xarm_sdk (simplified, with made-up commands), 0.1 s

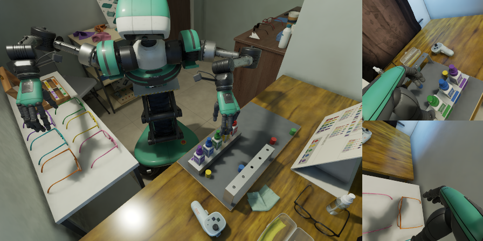R 444 -398 277, 0 0 -100, 100 0 0, 96, tips 15 -12 123, 21 106 124, 4 106 125, -13 107 122, -28 104 102. L 556 207 179, 1 -14 -99, -100 -6 0, 63, tips 15 -8 124, 24 -88 125, 6 -85 125, -9 -40 66, -21 -40 59. Base. Camera 1017 -14 706, -70 11 -70, 21 98 -5
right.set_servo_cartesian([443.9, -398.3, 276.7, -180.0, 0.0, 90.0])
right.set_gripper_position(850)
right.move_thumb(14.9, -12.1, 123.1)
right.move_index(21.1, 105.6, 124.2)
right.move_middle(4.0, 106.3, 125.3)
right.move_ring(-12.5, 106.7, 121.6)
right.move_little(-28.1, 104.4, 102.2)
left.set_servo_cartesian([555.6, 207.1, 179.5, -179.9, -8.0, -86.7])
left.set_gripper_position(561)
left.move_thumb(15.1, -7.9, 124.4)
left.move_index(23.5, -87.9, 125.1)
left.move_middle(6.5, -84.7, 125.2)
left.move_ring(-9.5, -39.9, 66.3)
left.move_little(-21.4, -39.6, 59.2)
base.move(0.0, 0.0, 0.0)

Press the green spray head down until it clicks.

right.set_servo_cartesian([443.4, -398.1, 277.0, -180.0, 0.0, 90.0])
right.move_thumb(14.9, -12.0, 123.1)
left.set_servo_cartesian([555.0, 206.7, 181.1, -180.0, -1.3, -88.6])
left.set_gripper_position(368)
left.move_thumb(15.1, -19.5, 124.4)
left.move_index(23.5, -74.6, 125.1)
left.move_middle(6.5, -72.8, 125.2)
left.move_ring(-9.5, -40.0, 66.4)
left.move_little(-21.3, -39.6, 59.3)
base.move(0.1, -0.1, 0.0)
